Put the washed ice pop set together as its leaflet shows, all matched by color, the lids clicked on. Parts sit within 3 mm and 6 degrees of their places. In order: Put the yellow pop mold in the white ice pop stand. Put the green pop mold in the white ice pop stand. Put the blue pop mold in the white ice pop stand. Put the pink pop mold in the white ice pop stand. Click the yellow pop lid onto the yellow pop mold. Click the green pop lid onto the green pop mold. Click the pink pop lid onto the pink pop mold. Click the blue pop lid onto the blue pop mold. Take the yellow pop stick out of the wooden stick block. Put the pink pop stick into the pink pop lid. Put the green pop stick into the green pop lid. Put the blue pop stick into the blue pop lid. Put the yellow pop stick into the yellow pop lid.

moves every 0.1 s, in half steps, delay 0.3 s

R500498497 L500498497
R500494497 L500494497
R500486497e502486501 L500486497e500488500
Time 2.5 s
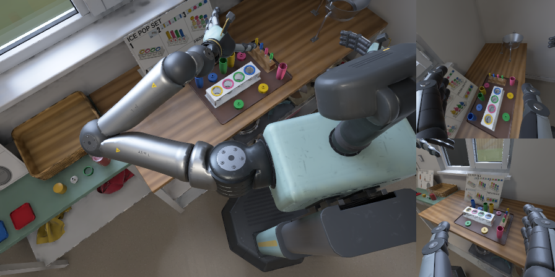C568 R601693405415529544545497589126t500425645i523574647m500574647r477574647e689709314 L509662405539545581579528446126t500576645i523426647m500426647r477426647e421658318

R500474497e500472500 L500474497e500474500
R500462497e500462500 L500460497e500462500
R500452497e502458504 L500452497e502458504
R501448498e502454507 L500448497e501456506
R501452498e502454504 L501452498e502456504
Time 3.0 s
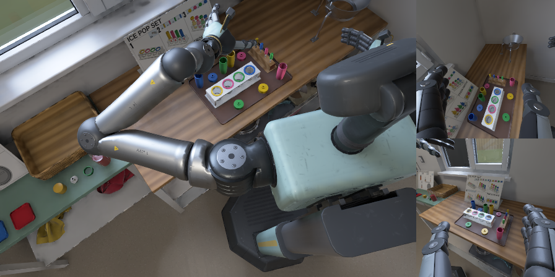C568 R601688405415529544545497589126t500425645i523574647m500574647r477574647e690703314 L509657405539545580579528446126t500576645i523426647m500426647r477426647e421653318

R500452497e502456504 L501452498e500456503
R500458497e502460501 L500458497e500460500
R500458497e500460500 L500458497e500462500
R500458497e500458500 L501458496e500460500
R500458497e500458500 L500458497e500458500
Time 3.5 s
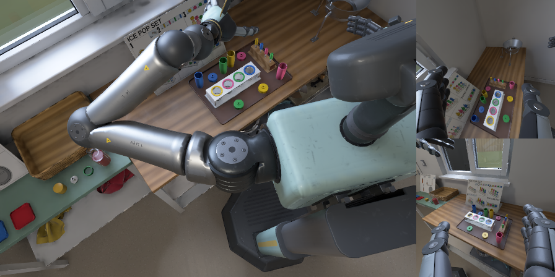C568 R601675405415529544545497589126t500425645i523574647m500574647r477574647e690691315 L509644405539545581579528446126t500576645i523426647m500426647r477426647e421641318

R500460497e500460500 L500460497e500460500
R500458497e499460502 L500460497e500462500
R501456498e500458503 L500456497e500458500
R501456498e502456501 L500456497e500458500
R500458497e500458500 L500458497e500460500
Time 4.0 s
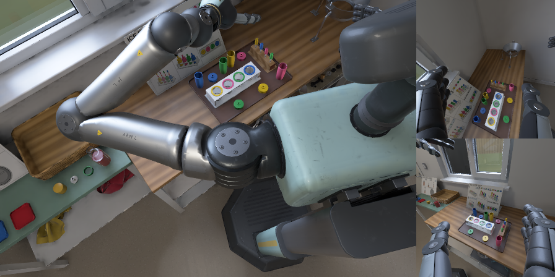C568 R601664405415529544545497589126t500425645i523574647m500574647r477574647e690680315 L509633405539545580579528446126t500576645i523426647m500426647r477426647e421630318

R500466497e498460496 L501466496e500462497
R500478497e497470495 L501478496e498472496
L500490497
R500496497
hold
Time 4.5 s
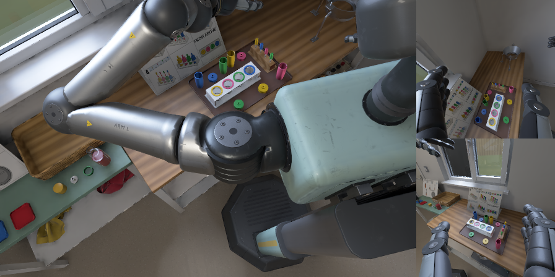C568 R601654405415529544545497589126t500425645i523574647m500574647r477574647e689670314 L509624405539545580579528446126t500576645i523426647m500426647r477426647e421619318

hold
hold
hold
B500501506
B499502517
B498504529
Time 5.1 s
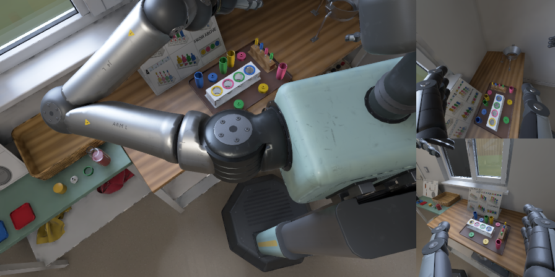C568 R601654405415529544545497589126t500425645i523574647m500574647r477574647e689670314 L509623405539545580579528446126t500576645i523426647m500426647r477426647e421619318

B498506539
B498507549
B497508558
B496509565
B496510571
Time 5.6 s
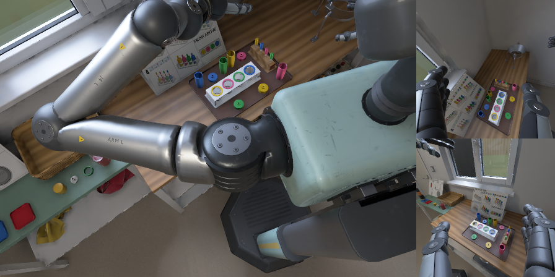C568 R588654407411529535536497593126t500425645i523574647m500574647r477574647e684670327 L497623398531545584584528454126t500576645i523426647m500426647r477426647e417619298

B496511575
B496511578
L500498497 B495511578
B496510575
B496510572
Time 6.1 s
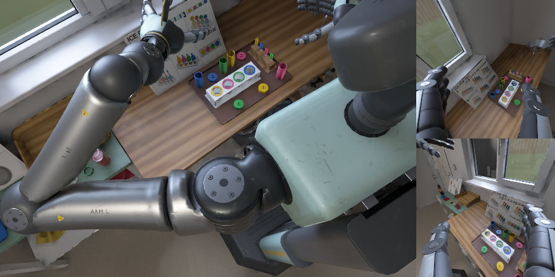C568 R552654405405529510510497599126t500425645i523574647m500574647r477574647e665670354 L466623372508545589593528478126t500576645i523426647m500426647r477426647e415619254

R504498498 B496509566
B497508560
B498507551
B498506541
B498505531
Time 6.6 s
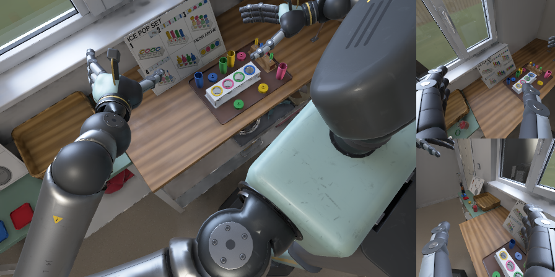C568 R517654393406529484483497598126t500425645i523574647m500574647r477574647e640669374 L443623338484545588596528504126t500576645i523426647m500426647r477426647e426619213

B499503519
B500501508
hold
hold
hold
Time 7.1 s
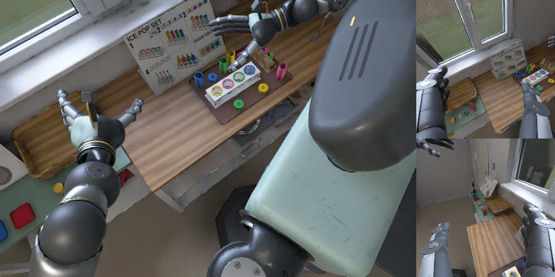C568 R502654384408529473471497596126t500425645i523574647m500574647r477574647e630669379 L436623321473545585595528515126t500576645i523426647m500426647r477426647e432619198

hold
hold
hold
Ri500505498r500505498
Ri500514493r500514493
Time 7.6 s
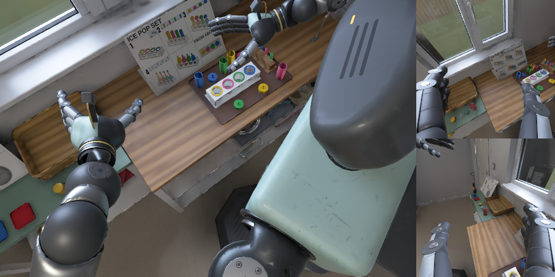C568 R502654385408529473471497596126t500425645i523574647m500574647r477574647e630670379 L436623322473545585595528515126t500576645i523426647m500426647r477426647e432619198

Ri500523487r500523487
hold
Ri500513491r500513491
Ri500510492r500510492
hold
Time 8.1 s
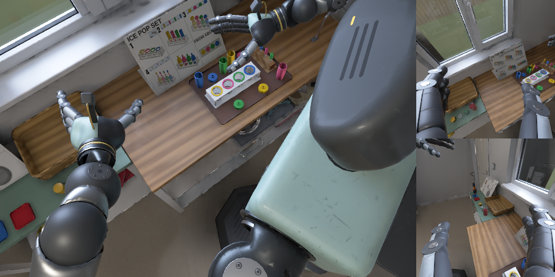C568 R502654385408529473471497596126t500425645i523590639m500574647r477590639e630670379 L436623322473545585595528515126t500576645i523426647m500426647r477426647e432619198

hold
R504512514500502497500t500502500m500499500
R506526531502502494500t500505500m500495500
R510542552503504490500t500508500m500492500
R512556567503506487500t500510500m500490500
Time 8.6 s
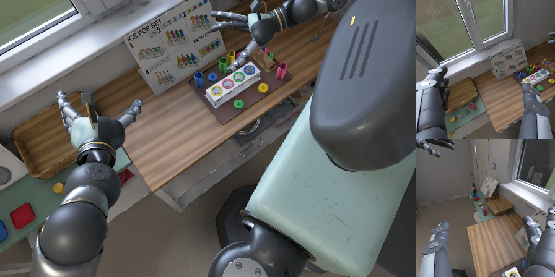C568 R502654385408529473471497596126t500424645i523602629m500574647r477602629e630669379 L436623322473545585595528515126t500576645i523426647m500426647r477426647e432619198

R513564573501506486500t500511500m500489500
R515564574503506484500t500509500m500489500
R515566577503508484500t500507499m500489499
R513566575503508484500t500506499m500489499
R512564574504508485500t500506500m500489500
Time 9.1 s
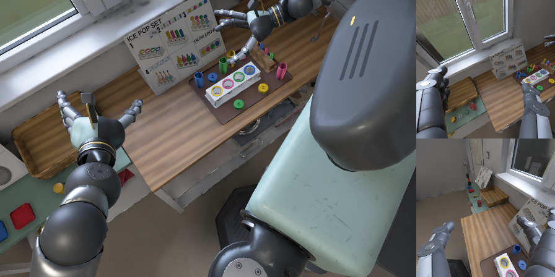C568 R505668402411539478475499597106t500437646i523603629m500561647r477603629e630665383 L436623322473545585595528515126t500576645i523426647m500426647r477426647e432619198

R511562576504508485500t500507500m500495500e492470535
R512564574503508484500t500508500m500494500
R513564573503508484500t500509500m500495500
R513564575505508484500t500509500m500496500
R512564577505506484500t500501500i500499501m500493500r500499501
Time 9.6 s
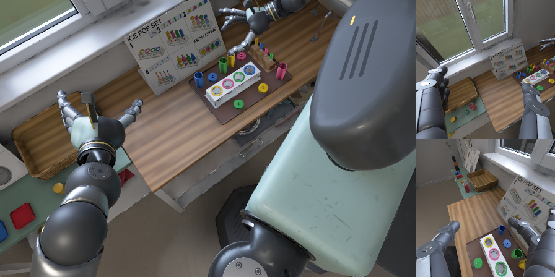C568 R508687424416552484481499598084t500445645i523603629m500547647r477603629e628658392 L436623322473545585595528515126t500576645i523426647m500426647r477426647e432619198

R512564574503506484500t500512499i500496504m500476496r500496504
R510566573503508484500t500499500i500501500m500500501r500501500
R510570570504508485500t500502500i500501499m500505501r500501499
R511572563504508485500t500503500m500510502
R508580550504506485500t500501500m500506500
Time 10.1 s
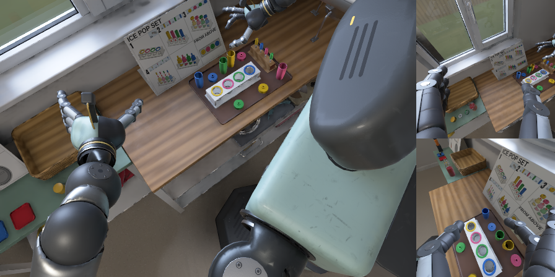C568 R511705445424564491487499599059t500455645i523601630m500532645r477601630e620652402 L436623322473545585595528515126t500576645i523426647m500426647r477426647e432619198

R504590539504506485500i500502498r500502498
R503592525503506487500i500503497r500503497
R501586511503506490500
R502568501504504493500
R501544498502502494500
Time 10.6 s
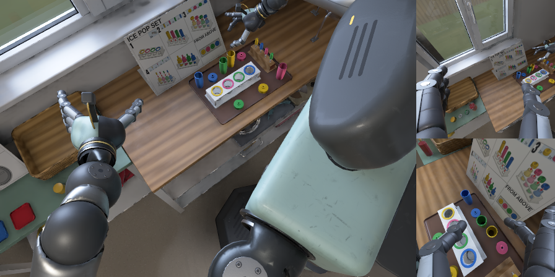C568 R513728461432574497493498600068t500456645i523600631m500542647r477600631e607657407 L436623322473545585595528515126t500576645i523426647m500426647r477426647e432619198

R501520498
R501506496
hold
hold
hold
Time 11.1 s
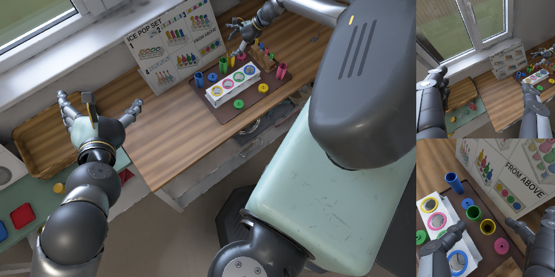C568 R513742462436577499495497600068t500456645i523601631m500542647r477601631e602662406 L436623322473545585595528515126t500576645i523426647m500426647r477426647e432619198

hold
R503494497
hold
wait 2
R503514500t500503500i500502498m500497500r500502498
R504532501t500505500m500495500
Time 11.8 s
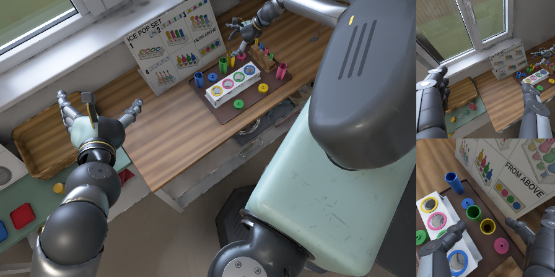C568 R513742462436577500495497600068t500456645i523601631m500542647r477601631e602662406 L436623322473545585595528515126t500576645i523426647m500426647r477426647e432619198

R504548501
R503554500t500505500m500495500
R503546500t500505500m500495500
R501528498t500505500m500495500
R500512497t500505500m500495500
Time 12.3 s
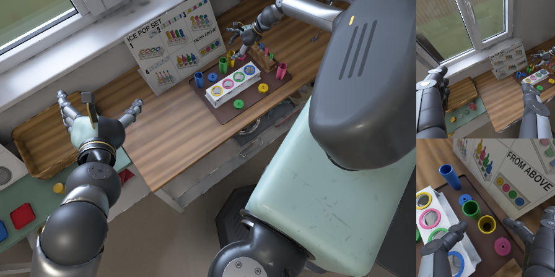C568 R514752463436577499495497600060t500460645i523600632m500538647r477600632e597665405 L436623322473545585595528515126t500576645i523426647m500426647r477426647e432619198

Rt500505500m500495500
Rt500505500m500495500
Rt500505500m500494500
Rt500506500m500494500
Rt500506500m500494500
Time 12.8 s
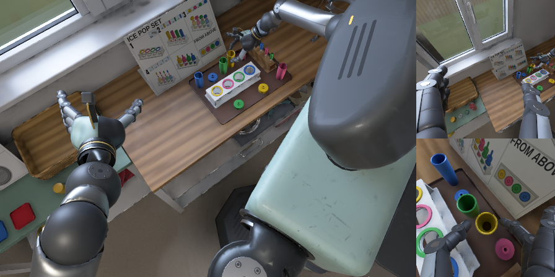C568 R514756463436577500495497600047t500467645i523600632m500531647r477600632e594667405 L436623322473545585595528515126t500576645i523426647m500426647r477426647e432619198

Rt500506500m500494500
R501494498t500506500m500494500
R501476498t500503499m500496499
R503454497t500507498i500501499m500488496r500501499
R503426497500502500500t500512496i500497502m500481493r500497502
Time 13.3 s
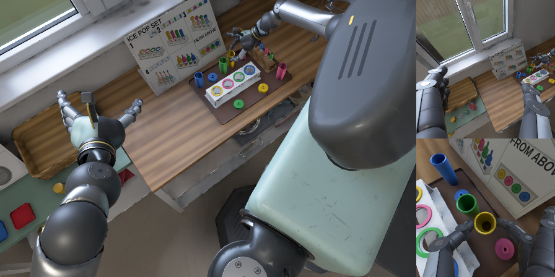C568 R514755463436577500495497600034t500473646i523600632m500525647r477600632e594667405 L436623322473545585595528515126t500576645i523426647m500426647r477426647e432619198

R501406496t500513495i500494505m500479492r500494505e545460508
R493398487500502500500t500514495i500494505r500494505e545456508
R483408473500504500500t500514496i500496503m500479493r500496503
R468432451i500496502r500496502
R455464432499504502500i500497502r500497502
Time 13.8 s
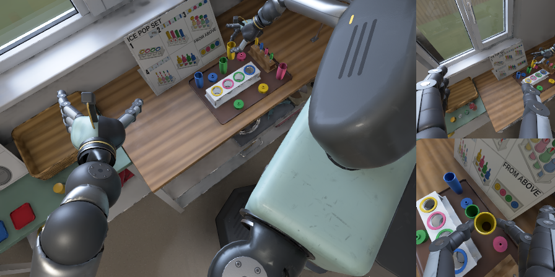C568 R513736462437577501497496600031t500474645i523593637m500523647r477593637e606659406 L436623322473545585595528515126t500576645i523426647m500426647r477426647e432619198

R446496420499504502500t500513496i500497502r500497502
R441516414500504500500i500494503r500494503
R441524411i500496503r500496503
R441526411500502503500
R443524415500504503500i500497502r500497502
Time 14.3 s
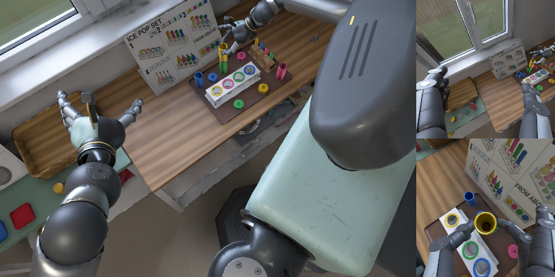C568 R501729445437577503501497600031t500474645i523588640m500523647r477588640e609661403 L436623322473545585595528515126t500576645i523426647m500426647r477426647e432619198

R448522419500504500500i500501499r500501499
R458514437e477530484
R474510459500502500500i500502499m500479492r500502499e485518490
R488506480i500498501r500498501
hold
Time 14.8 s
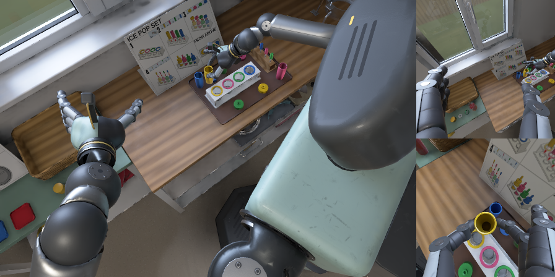C568 R486736423437577505504497600031t500474645i523586642m500523647r477586642e604673397 L436623322473545585595528515126t500576645i523426647m500426647r477426647e432619198

Ri500500499r500500499
Ri500499500r500499500
Ri500498501r500498501
Ri500495502r500495502
hold
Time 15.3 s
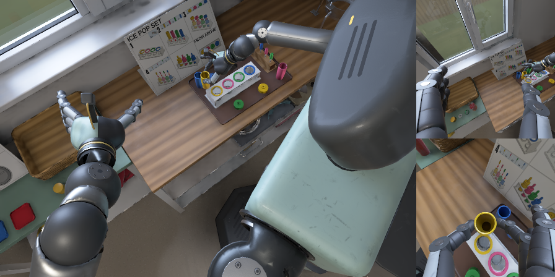C568 R485737421437577505504497600031t500474645i523585642m500523647r477585642e603674396 L436623322473545585595528515126t500576645i523426647m500426647r477426647e432619198

hold
Ri500497501r500497501
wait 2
R519502492
R539504488
R552510483
R555518483
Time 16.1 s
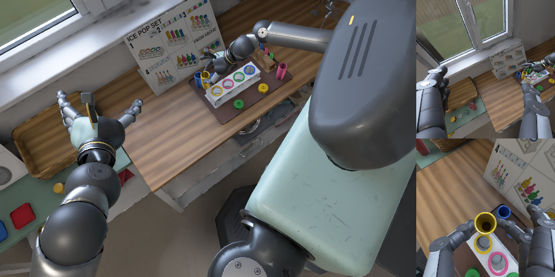C568 R485737421437577505504497600031t500474645i523578645m500523647r477578645e604674396 L436623322473545585595528515126t500576645i523426647m500426647r477426647e432619198

R537538486
R516554493
R504558495
R498548499
R501538498
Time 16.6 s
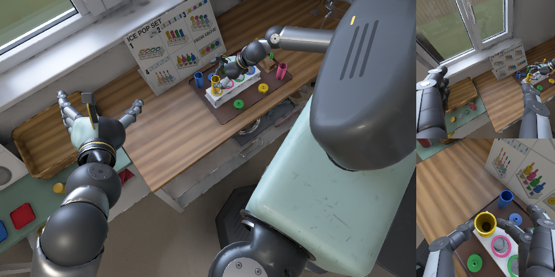C568 R496744417437577505504497600031t500474645i523578645m500523647r477578645e613673392 L436623322473545585595528515126t500576645i523426647m500426647r477426647e432619198

R503526497
R503512497
hold
hold
R501502498
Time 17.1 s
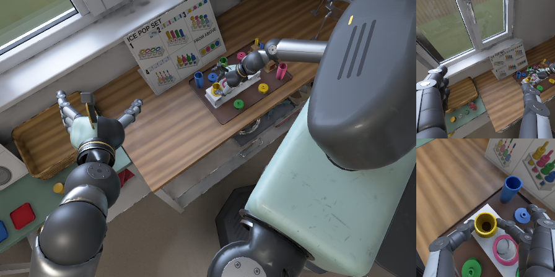C568 R496755417436577505504497600031t500474645i523578645m500523647r477578645e611677389 L436623322473545585595528515126t500576645i523426647m500426647r477426647e432619198

Rt500510497m500484495
Rt500503499m500494498
Rt500499500m500501500
hold
R501502498t500499500
Rt500499500m500501500
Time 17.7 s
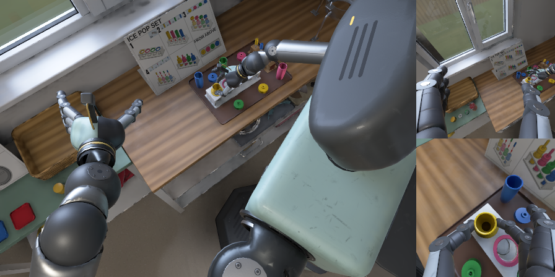C568 R496755418436577505504497600032t500474645i523578645m500524647r477578645e611677389 L436623322473545585595528515126t500576645i523426647m500426647r477426647e432619198

R501496498t500497500i500502499m500503500r500502499
R501480498t500492500i500509495m500508500r500509495
R502466501500502500500t500489500i500514492m500510500r500514493
R506464512500506500500t500488500i500518489m500511500r500518489
R508470528500510500500i500515491m500508500r500515491e506482515
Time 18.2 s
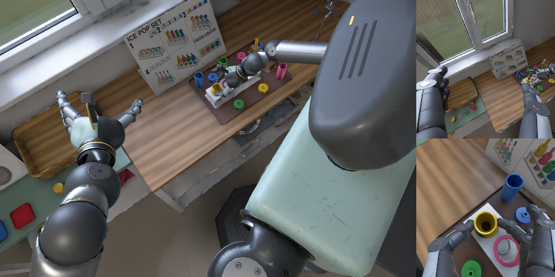C568 R496755417437577505504497600038t500472645i523578645m500527647r477578645e611676389 L436623322473545585595528515126t500576645i523426647m500426647r477426647e432619198

R514482553500514500500i500509494r500511492
R517488574500520500500i500507495r500507494
R520492586500524500500
R522492590502524501500
R522492587502524501500i500501499r500502499
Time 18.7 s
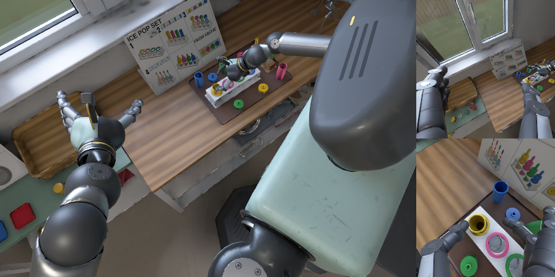C568 R498748426437577511513497599061t500460645i523598633m500539647r477599632e612673392 L436623322473545585595528515126t500576645i523426647m500426647r477426647e432619198

R521492582501524498500
R516492562501518498500
R511496540500512500500i500502498
R506496518
hold
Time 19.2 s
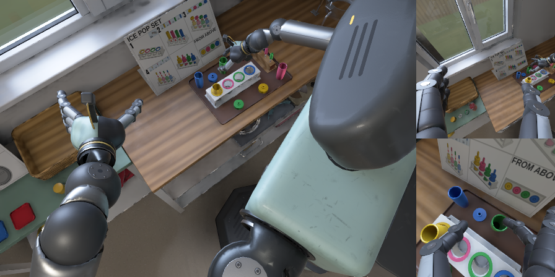C568 R504746450441577524535497594062t500459645i523601631m500539647r477603629e610672394 L436623322473545585595528515126t500576645i523426647m500426647r477426647e432619198

hold
hold
R501512496t500502500i500502498m500498500
R499528494t500505500m500495500
R499538494e485512496
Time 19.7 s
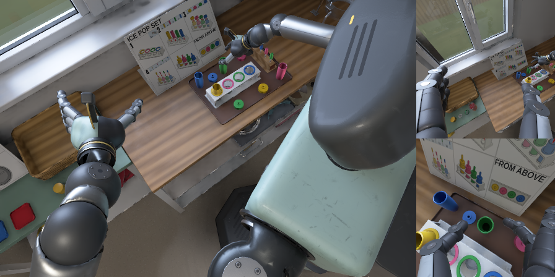C568 R505745454442577526538497592062t500459645i523601631m500539647r477603629e609672394 L436623322473545585595528515126t500576645i523426647m500426647r477426647e432619198

R501542496t500505500m500495500
R501534498t500505500m500495500
R501522498t500505500m500495500
R501510498t500505500m500495500
Rt500505500m500494500
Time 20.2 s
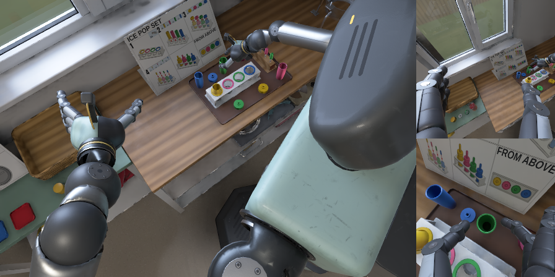C568 R504754453442577526538497593053t500464645i523600631m500534647r477603629e606676393 L436623322473545585595528515126t500576645i523426647m500426647r477426647e432619198

Rt500505500m500494500
Rt500505500m500494500
Rt500505500m500494500
R501494498t500505500m500494500
R501478498t500501500m500498499
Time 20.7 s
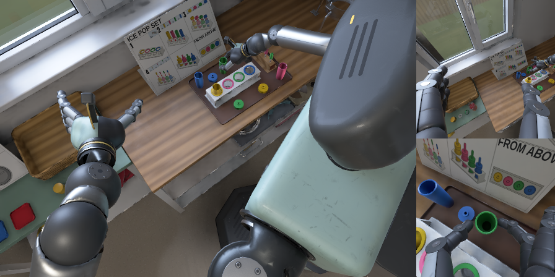C568 R504757453442577526538497592039t500470645i523600631m500526647r477603629e605676392 L436623322473545585595528515126t500576645i523426647m500426647r477426647e432619198

R501458498500498500500t500505499i500501499m500491497r500499501
R504434495500492500500t500510497i500498502m500484494r500496504
R507422488500486500500t500513496i500495504m500480493r500494505
R512436473500480500500t500513496i500493505r500493506
R519460458500474500500t500514496i500493505m500481493r500494505
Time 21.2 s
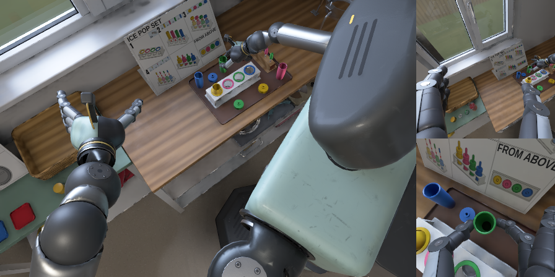C568 R504751453442577526537497593033t500472645i523600632m500523647r477602629e609673394 L436623322473545585595528515126t500576645i523426647m500426647r477426647e432619198

R522476451500468500500i500493505r500494505e531462512
R522484448500468500500i500493504r500493505e527464512
R517492457499476502500t500513496i500493504
R513494472499484502500
R507496485i500494503r500497502
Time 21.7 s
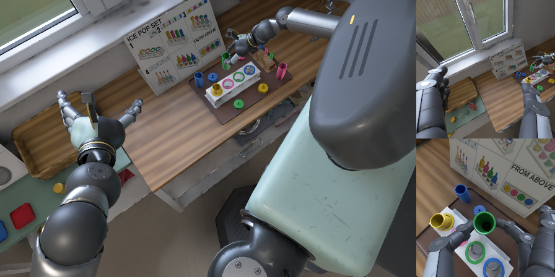C568 R508738444438577512515496599031t500473645i523591639m500522646r477593637e617662398 L436623322473545585595528515126t500576645i523426647m500426647r477426647e432619198

R502498494500496500500i500494503r500497502
hold
Ri500495502
R504498498
R518498494
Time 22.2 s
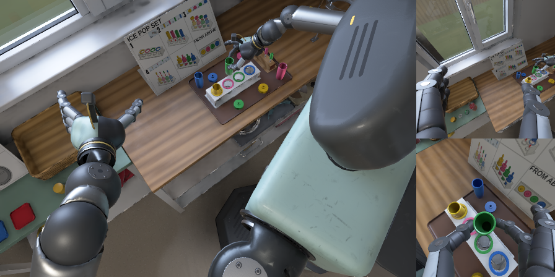C568 R510738438436577505504496600031t500473645i523581643m500522646r477588641e619660398 L436623322473545585595528515126t500576645i523426647m500426647r477426647e432619198

R534502489497500500500
R548508485494502501500
R551516485
R536536488497500500500
R515552494
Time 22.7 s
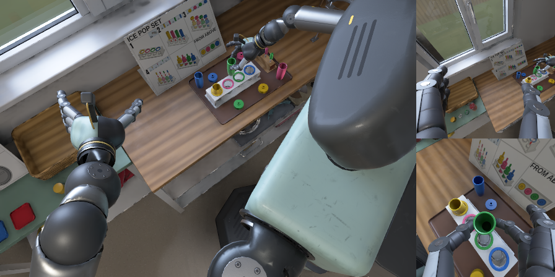C568 R515738437437577504504498600031t500473645i523578645m500522646r477587641e623658396 L436623322473545585595528515126t500576645i523426647m500426647r477426647e432619198

R503556497
R500548497
R501536498
R503526497501500498500
R503512497
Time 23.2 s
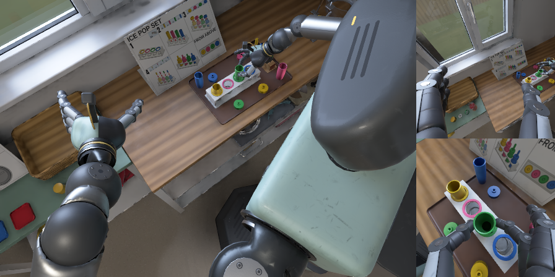C568 R521750436436577503504500600031t500473645i523577645m500522646r477587641e623663393 L436623322473545585595528515126t500576645i523426647m500426647r477426647e432619198

hold
R501500498
hold
Rt500510497m500485495
R501500498t500503499m500495499
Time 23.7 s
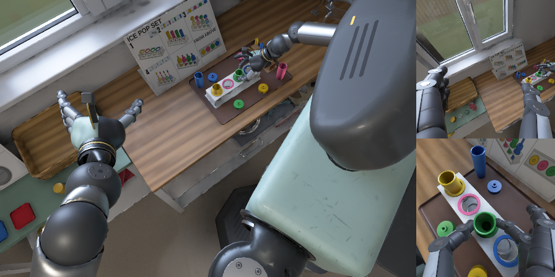C568 R521755435437577503504500600031t500474645i523577645m500522646r477587641e621665392 L436623322473545585595528515126t500576645i523426647m500426647r477426647e432619198

R501502498t500499500m500501500
hold
Rt500499500m500501500
Rt500499500
R501494498t500497500m500502500
R501476498t500492500i500508496m500508500r500505496
R497460497500502500500t500489500i500514492m500512500r500508494
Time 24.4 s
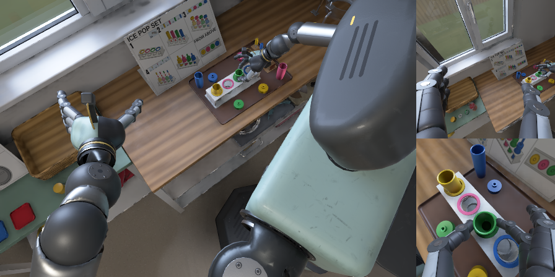C568 R521756436437578503504500600035t500472645i523577645m500524646r477587641e621666392 L436623322473545585595528515126t500576645i523426647m500426647r477426647e432619198

R478464498500506500500t500488500i500514492m500513500r500512491e501490508
R456474497502510501500t500492500i500516490r500511491e483510505
R424482498503516500500t500496500i500512492r500509493e462534500
R401490494503522500500i500510493
R390490496503522500500
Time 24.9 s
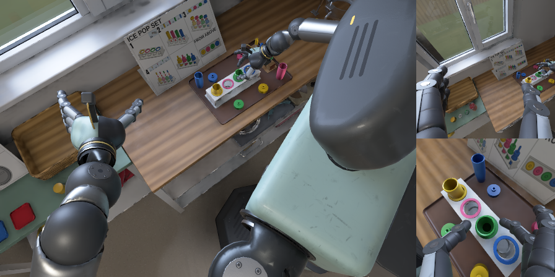C568 R518749435437578505507500600057t500462645i523590638m500536647r477595635e621664393 L436623322473545585595528515126t500576645i523426647m500426647r477426647e432619198

R387490496503522500500i500503497
R393490495503524500500
R400490496503522500500
R423492496503516500500
R447494495502512501500
